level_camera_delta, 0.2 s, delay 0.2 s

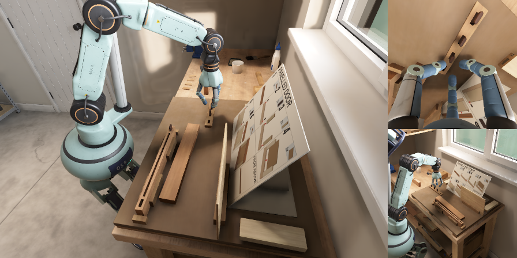R 46 505 763, 0 100 -1, 98 0 -18, 30, tips 0 -23 147, 21 12 147, -20 12 147. Base. Camera 628, -3 65 76, 100 5 0

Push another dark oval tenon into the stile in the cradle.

R502515502501500499499t500500499i499500500m500500500
